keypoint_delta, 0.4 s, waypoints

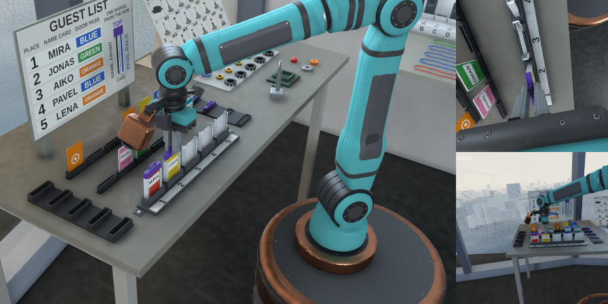R -97 773 1127, 0 100 0, 87 0 -50, 9. Camera 1666, 3 57 82, 100 -6 0

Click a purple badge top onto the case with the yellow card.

R500518500508501495492501505
